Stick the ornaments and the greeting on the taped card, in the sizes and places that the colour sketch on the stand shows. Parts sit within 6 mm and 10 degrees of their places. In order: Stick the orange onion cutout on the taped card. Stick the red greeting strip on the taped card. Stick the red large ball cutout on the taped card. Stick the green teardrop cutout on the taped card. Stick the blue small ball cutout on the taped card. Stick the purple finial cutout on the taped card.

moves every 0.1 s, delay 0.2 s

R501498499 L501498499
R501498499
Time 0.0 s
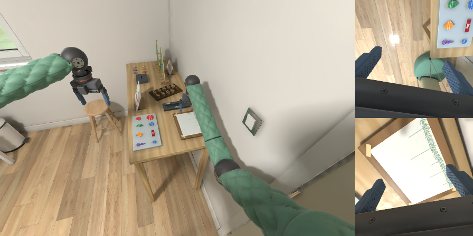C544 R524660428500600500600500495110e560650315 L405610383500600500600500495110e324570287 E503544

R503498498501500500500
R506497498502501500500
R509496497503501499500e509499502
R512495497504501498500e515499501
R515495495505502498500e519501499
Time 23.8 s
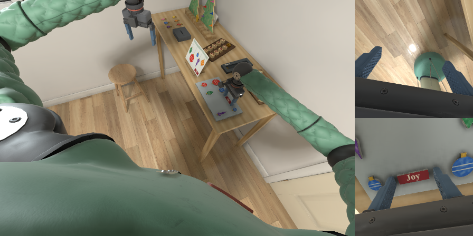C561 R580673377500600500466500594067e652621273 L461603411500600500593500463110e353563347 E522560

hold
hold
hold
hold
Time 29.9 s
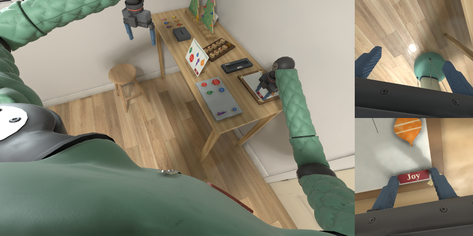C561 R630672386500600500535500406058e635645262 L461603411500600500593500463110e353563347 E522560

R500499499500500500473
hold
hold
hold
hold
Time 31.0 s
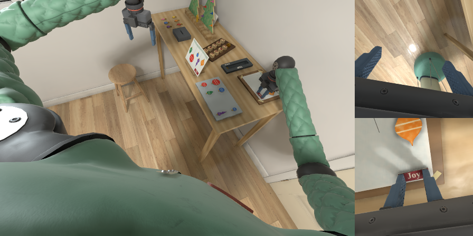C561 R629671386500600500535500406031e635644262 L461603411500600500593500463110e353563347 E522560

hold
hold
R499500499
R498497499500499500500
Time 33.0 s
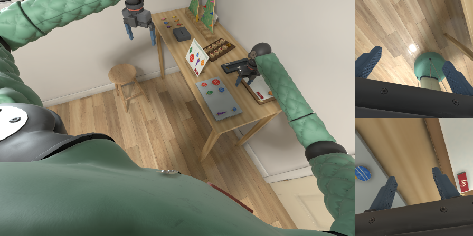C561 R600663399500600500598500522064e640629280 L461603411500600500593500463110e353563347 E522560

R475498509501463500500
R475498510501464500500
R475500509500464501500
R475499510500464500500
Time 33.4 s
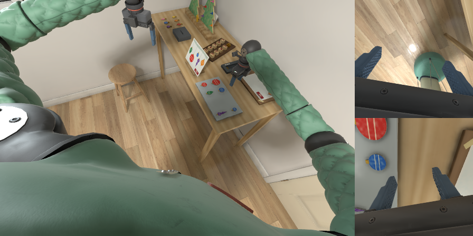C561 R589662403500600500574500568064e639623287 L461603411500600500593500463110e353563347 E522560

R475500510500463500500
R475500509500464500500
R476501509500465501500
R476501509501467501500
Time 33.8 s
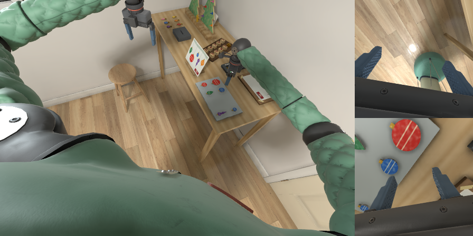C561 R579663407500600500531500595064e636618294 L461603411500600500593500463110e353563347 E522560

R479501508501472500500
R482502506501476500500
R490502503500483500500
R494501501500487500500
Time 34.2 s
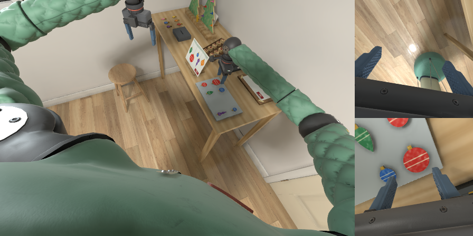C561 R569664411500600500484500599064e632614300 L461603411500600500593500463110e353563347 E522560

hold
hold
R501499498500500500500
hold
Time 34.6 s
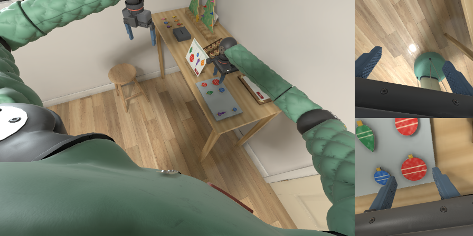C561 R566665413500600500466500594064e630613303 L461603411500600500593500463110e354563347 E522560

R500500499
R500505500
R500511500
R500514500e491502504
R500514499
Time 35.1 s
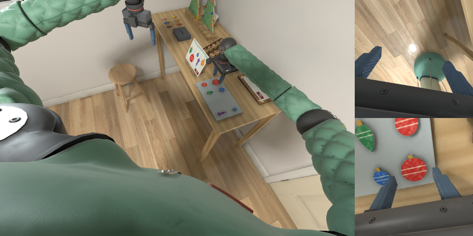C561 R566666413500600500465500594064e630613303 L461603411500600500593500463110e353563347 E522560

R501510499
R500507499
R501502499
hold
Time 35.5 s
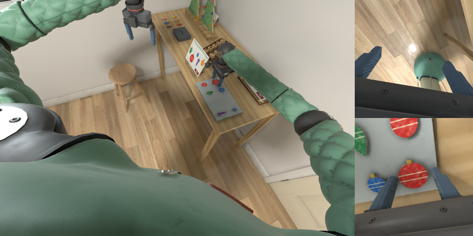C561 R566673413500600500466500594064e629615302 L461603411500600500593500463110e353563347 E522560

hold
R500498499500500500483
hold
hold
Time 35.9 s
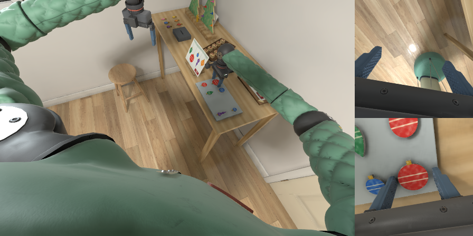C561 R566674413500600500466500594064e629615302 L461603411500600500593500463110e353563347 E522560

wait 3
R501496499
R502493499501501500500
R506488499501505500500
R510486498500511501500
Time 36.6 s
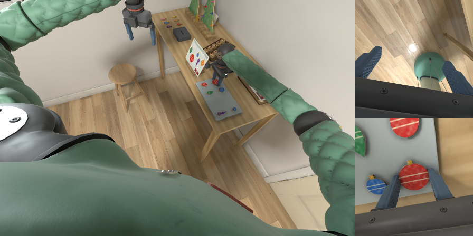C561 R566673413500600500466500594051e628615302 L461603411500600500593500463110e353563347 E522560

R515485498500519501500
R518488498500525500500
R521490499500529500500
R522492499500531500500
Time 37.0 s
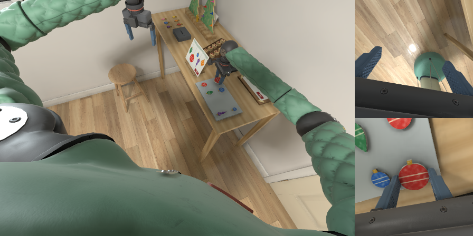C561 R569669413500600500480500598051e631615301 L461603411500600500593500463110e353563347 E522560

R524493499500534500500
R524494499500534500500
R523495499500534500500
R523496499500533500500
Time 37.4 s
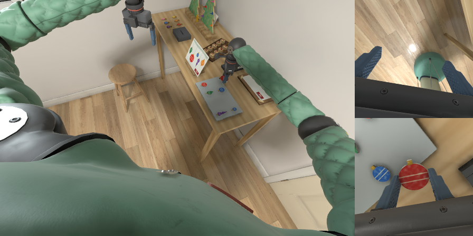C561 R578666413500600500524500597051e632617298 L461603411500600500593500463110e353563347 E522560

R523496499500533500500
R524496499500534500500e497503500
R523497498500534500500e497503500
R523498498500534500500
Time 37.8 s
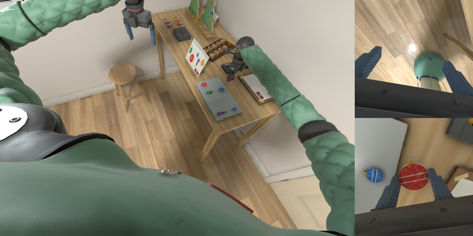C561 R588664413500600500566500575051e633620295 L461603411500600500593500463110e353563347 E522560

R523498499500534500500
R524498499500534500500
R523499499500533500500
R524500499500534500500
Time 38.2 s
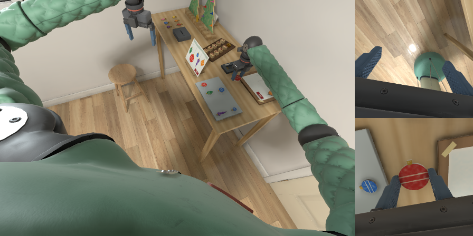C561 R597664413500600500594500535051e634623292 L461603411500600500593500463110e353563347 E522560

R523499499500533500500
R523499499500533500500
R523501499500533500500
R523501499500534499500
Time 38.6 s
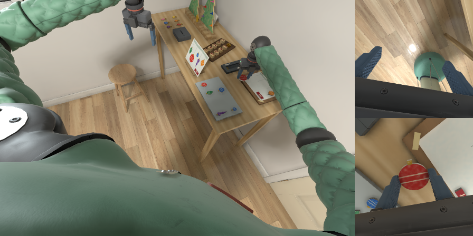C561 R607664414499600500599501488051e633626290 L461603411500600500593500463110e353563347 E522560

R524501499500534499500e494502504
R523502498500534500500e494502504
R524504498500532500500
R522504498500531500500
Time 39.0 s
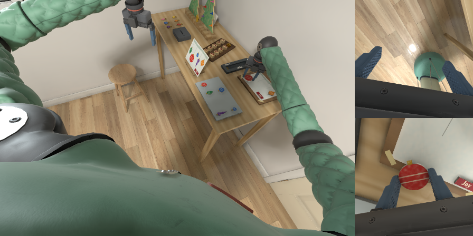C561 R616665414500600500582500443051e631628289 L461603411500600500593500463110e353563347 E522560

R519504499501526499500
R515505499501522500500
R509505499500516500500
R504503499500512500500
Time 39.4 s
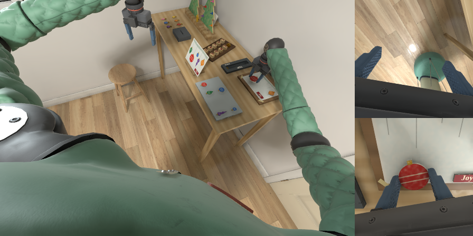C561 R625667414500600500551500414051e629630288 L461603411500600500593500463110e353563347 E522560

hold
R500499499500502500500
R501499498
hold
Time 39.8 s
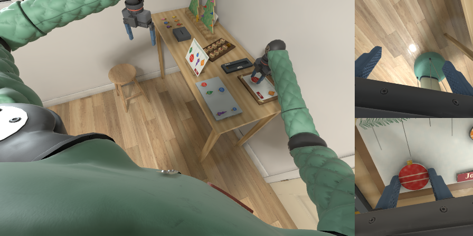C561 R627669414500600500535500406051e628632288 L461603411500600500593500463110e353563347 E522560

hold
R500498499
hold
R500497499
hold
R500498499
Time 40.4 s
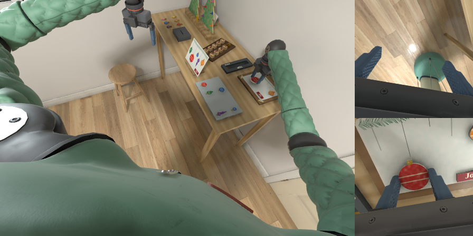C561 R627669414500600500534500406051e628632288 L461603411500600500593500463110e353563347 E522560

hold
hold
R500502498
R500506498
R500508498
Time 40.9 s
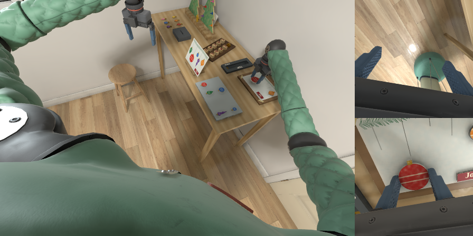C561 R627669414500600500534500406051e628632288 L461603411500600500593500463110e353563347 E522560

R501508498
R501505499
R500503499
R500501499
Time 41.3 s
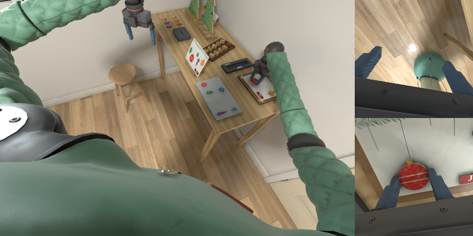C561 R627672414500600500534500406051e627633287 L461603411500600500593500463110e353563347 E522560

R500500498500500500510
R501499498500500500505
hold
R501499499
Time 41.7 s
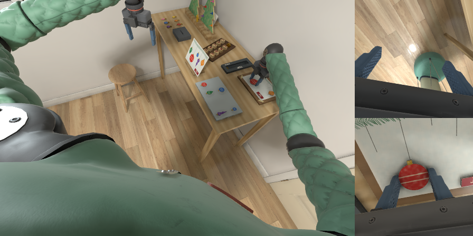C561 R627673414500600500534500406051e627633287 L461603411500600500593500463110e353563347 E522560

R500498499
R500495499
R500491499
R501491499
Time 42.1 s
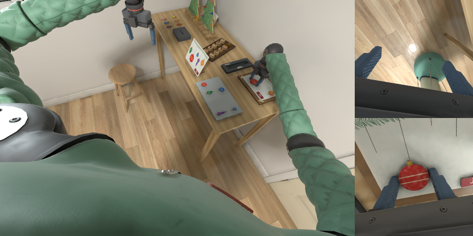C561 R627674414500600500534500406056e627633287 L461603411500600500593500463110e353563347 E522560

hold
R500498498
R500498499500500500473
hold
hold
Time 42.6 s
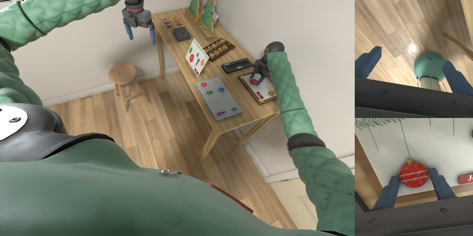C561 R627671414500600500534500406056e627632287 L461603411500600500593500463110e353563347 E522560

hold
R500499498
R500501498
R501503498
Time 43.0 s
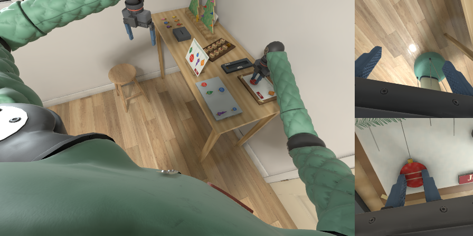C561 R627671414500600500534500406029e627632287 L461603411500600500593500463110e353563347 E522560

R501504499
R500503499
R500504499
hold
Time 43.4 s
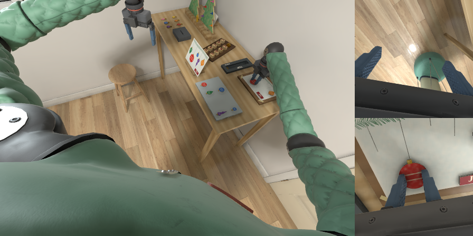C561 R627672414500600500534500406028e627633287 L461603411500600500593500463110e353563347 E522560

hold
R500500499
R498496498500499500500
R493490497500495500500
R487485495501489500512e503494504
